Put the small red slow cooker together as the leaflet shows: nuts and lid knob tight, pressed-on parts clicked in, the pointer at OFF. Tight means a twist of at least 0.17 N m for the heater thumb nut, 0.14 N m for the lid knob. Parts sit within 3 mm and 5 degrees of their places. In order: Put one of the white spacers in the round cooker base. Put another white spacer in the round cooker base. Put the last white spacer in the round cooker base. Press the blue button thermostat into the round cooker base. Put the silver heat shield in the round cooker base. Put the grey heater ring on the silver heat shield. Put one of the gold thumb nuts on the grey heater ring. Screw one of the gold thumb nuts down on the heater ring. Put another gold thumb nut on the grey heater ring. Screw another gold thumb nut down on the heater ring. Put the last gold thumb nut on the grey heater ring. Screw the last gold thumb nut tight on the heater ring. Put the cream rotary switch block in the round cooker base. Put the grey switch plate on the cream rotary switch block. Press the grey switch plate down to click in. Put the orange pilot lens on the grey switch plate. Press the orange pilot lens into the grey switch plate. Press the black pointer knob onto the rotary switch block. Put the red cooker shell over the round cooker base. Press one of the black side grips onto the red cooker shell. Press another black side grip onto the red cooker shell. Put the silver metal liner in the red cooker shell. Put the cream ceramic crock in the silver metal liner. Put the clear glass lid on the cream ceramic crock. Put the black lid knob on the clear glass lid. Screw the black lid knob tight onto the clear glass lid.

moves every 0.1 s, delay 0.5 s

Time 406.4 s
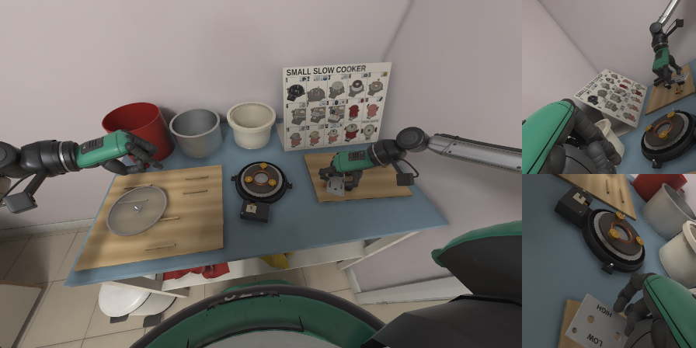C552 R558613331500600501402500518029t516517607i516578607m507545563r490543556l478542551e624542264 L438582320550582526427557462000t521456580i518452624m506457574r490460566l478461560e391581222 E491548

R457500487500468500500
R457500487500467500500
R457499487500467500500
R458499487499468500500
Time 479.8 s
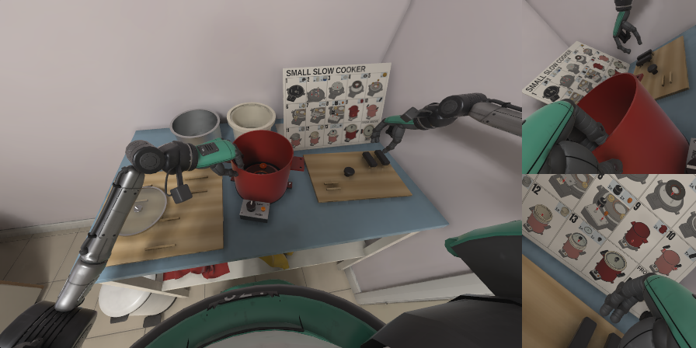C552 R609601367498600499489501599040t515519624i524574625m506575626r490540566l478539559e625537262 L485595326529593521422536449000t516460623i521449625m502451625r487447621l472438609e416597241 E491548

hold
L500498500
hold
hold
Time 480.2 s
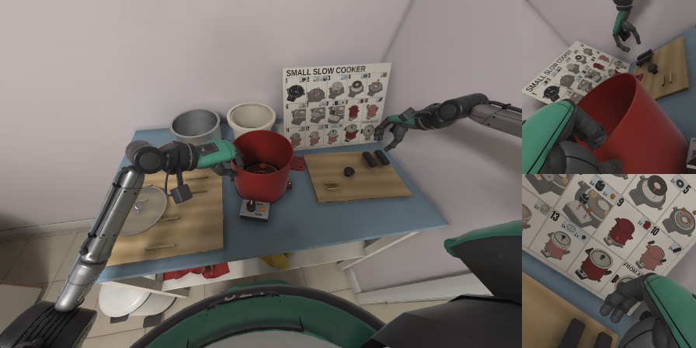C552 R611601368499600501493499600040t515519624i524574625m506575626r490540566l478539559e626536262 L485595326529593521422536449000t516460623i521449625m507451625r487447621l472438609e416597241 E491548

hold
Lt500460476r501506498l500504499
hold
hold
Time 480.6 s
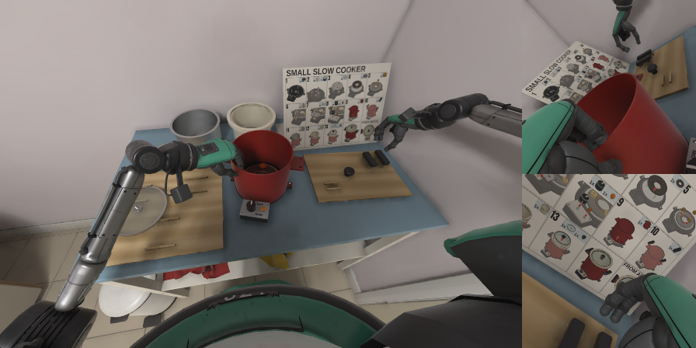C552 R611601368499600501493499600040t515519624i524574625m506575626r490540566l478539559e626536262 L485595326529594520422535449000t515460623i521449625m505451625r487448621l472439609e416597241 E491548

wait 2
Rt500495500i500505500m500504500 L500501500500500500500t498476489i499516493m500506497r501504498l500502500
R500500499500499500500t500489500i500510500m500510500 L500502500t500498500i500502500m500501500r500501500l500501500
Rt500485500i500515500m500515500 Lt500501500i501499500m500499500r500499500l500499500
R500500500t500483500i500517500m500517500 Lt501501500i502500500m500498500r500498500l500498500
Rt500486500i500514500m500514500 Lt500501499i501501498m500497499r500497500l500497500
Lt500500499i500496500m500497500r500497500l500497500
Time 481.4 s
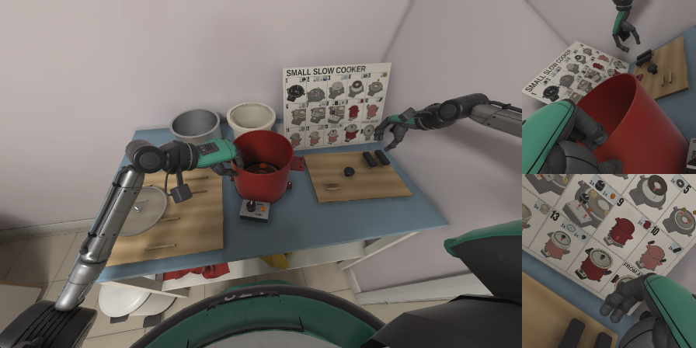C552 R611601368499600501493499600040t515519624i524574625m506575626r490540566l478539559e626536262 L486595326529594520422535449000t515461623i520449625m505451625r487448622l472439609e416597242 E491548

L500501499t499506500i500492498m500490500r500491500l500493500
Rm500501499 L500497499t499513500i500486499m500485500r500488500l500489500
L498487499t499516500i500485499m500485499r501485500l500486500
L493478500501500499500t500511500i500488500m500486500r501487500l501490500
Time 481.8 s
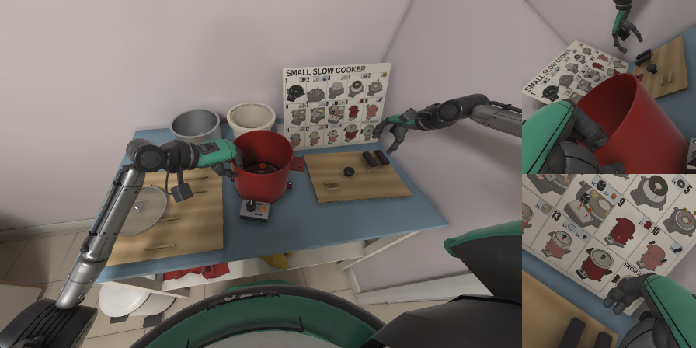C552 R611601368499600501492499600077t515501625i524593626m506593626r490540566l478539559e625536262 L486595326529594520422535448003t516465624i520446627m505449626r487446622l472437609e416597242 E491548

L479473501502501497500t500505500
L463472501502502496500l501500500
L455472501502502495500l500502500
L454473501503502494500l500503500e486493495
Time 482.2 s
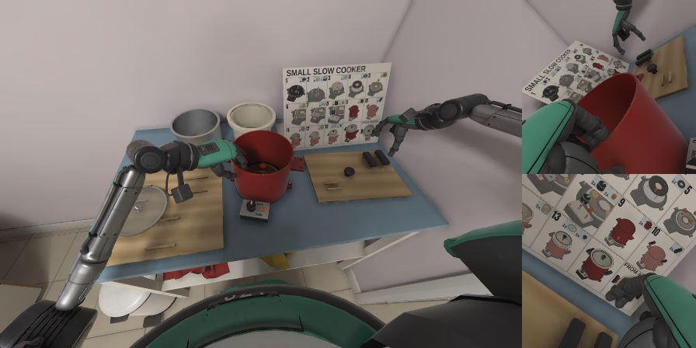C552 R611601368499600501492499600088t515495624i524598626m506598625r490540566l478539559e626536262 L486594326529594520422535449022t515473624i521435625m505437625r487436622l472427609e416596242 E491548

L455473501503502494500m499500500e489494497
L455473502503503495500
L454473502503503495500
L454473502503502495500
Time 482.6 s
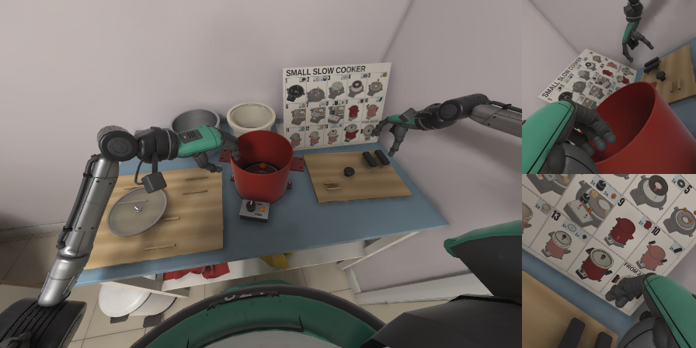C552 R611601368499600501492499600088t515495624i524598626m506598625r490540566l478539559e625536262 L475582327534592522423540451040t515481624i520426625m505426625r488425622l473421609e409593242 E491548

L456474502502502495500
L459476502502502495500
L468481501502502496500
L479487501
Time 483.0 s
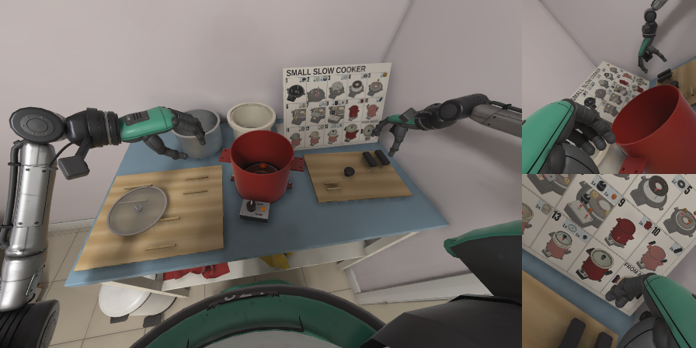C552 R611601368499600501492499600088t515495624i524598626m506598625r490540566l478539559e626536262 L455570327542587526425549456040t515481624i520426625m504426625r488425622l473423609e404589242 E491548

L490493501501501499500
L497498500
hold
hold
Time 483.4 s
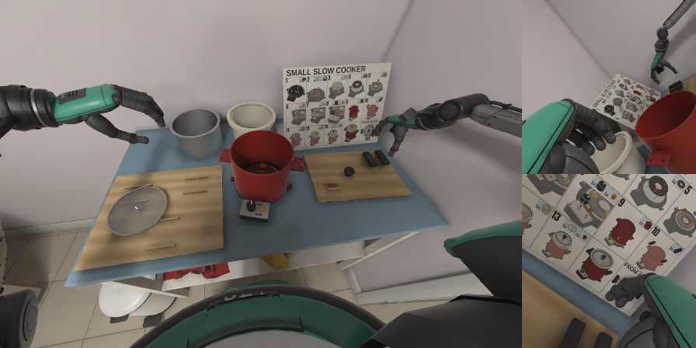C552 R611601368499600501492499600088t515495624i524598626m506598625r490540566l478539559e626536262 L437559328550582528428557460040t515481624i520426625m504426625r488425622l473423609e400585244 E491548

R496511498t500502500i500498500m500498500
R493523496t500505501i499498500m500497500r500500499l501500500
R492532496t500501500m500498500r501500500
R493534497
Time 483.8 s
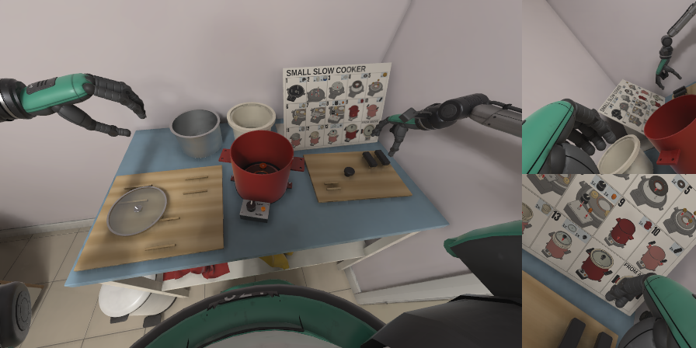C552 R611601368499600501492499600088t515495624i524598626m506598625r490540566l478539559e626536262 L433556328551581528428559462040t515481624i520426625m504426625r488425622l473423609e399584245 E491548

R496529498
R499521499r499500500
R500510500r499500500
hold
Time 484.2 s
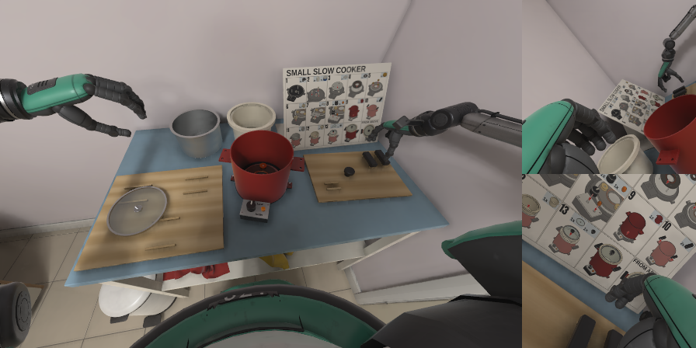C552 R608609367499600501492499600083t515499625i523596626m506596625r490540566l479539559e625538263 L434557328551581528428559462040t515481624i520426625m504426625r488425622l473423609e399584245 E491548

hold
hold
R500500500t500505500i500496500m500494500
hold
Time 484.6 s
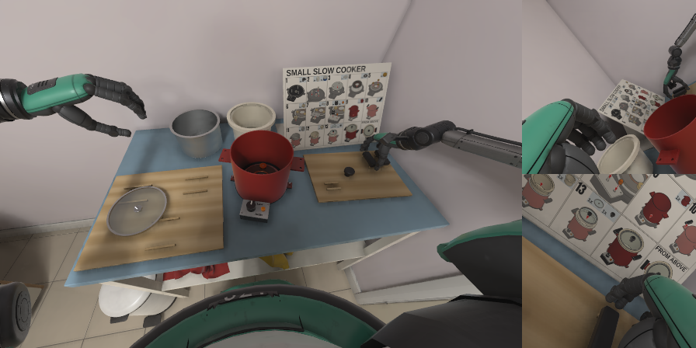C552 R607619366499600501492499600084t515497624i523596626m506596625r490540566l479539559e624542264 L434557328551581528428558462040t515481624i520426625m504426625r488425622l473423609e399584245 E491548

Rt500504500i501496500m500495501
Rt500504500i501496500m500495501
Rt500504500i500496500m500495500
Rt500504500i500496500m500495500
Rt500499500i500496500m500501500
Ri500496500
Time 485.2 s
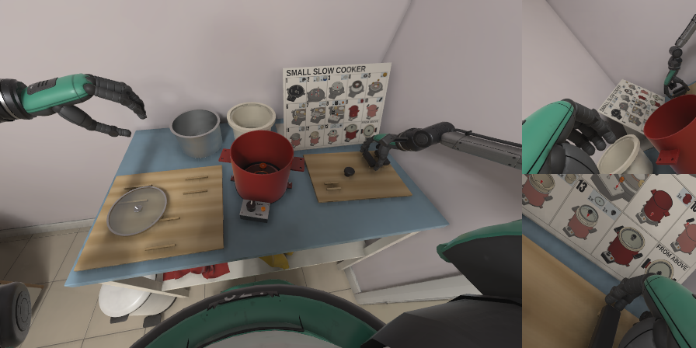C552 R608619366500600501492499600075t515502625i523593626m506591625r490540566l479539559e624542264 L434557328551581528428558462040t515481624i520426625m504426625r488425622l473423609e399584245 E491548

Rt500505500i500499500m500497499
Rt501520500i499494500m500490499r500500498l500500498
Rt502531497i499488499m500485497r500500497
Rt502534496i499485499m500484497r500500497l501500497
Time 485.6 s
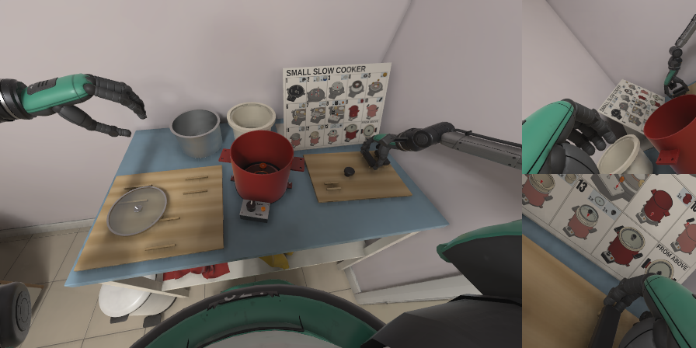C552 R608619366500600501492499600070t515503624i524588626m506588626r490540566l479539559e624542264 L434557328551581528428558462040t515481624i520426625m504426625r488425622l473423609e399584245 E491548

Ri499483499m500483497r500500497
Rt501533495m499482497r500500497l501501498
Rr500500497l500500498
Rr500500497l500500498
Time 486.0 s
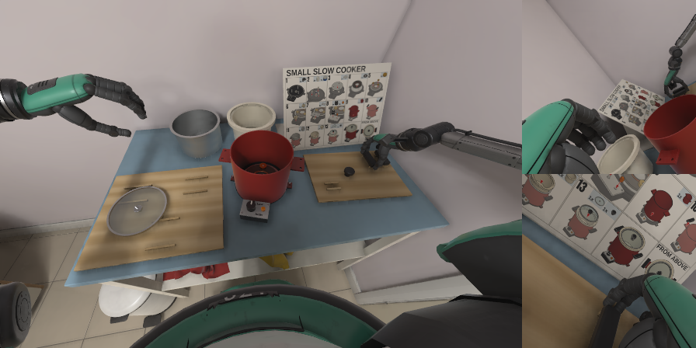C552 R608619366500600501492499600067t515505625i524587626m506587625r490540565l479539558e624542264 L434557328551581528428558462040t515481624i520426625m504426625r488425622l473423609e399584245 E491548

hold
R500493500r500501497l500501498
R500482500
R500468500
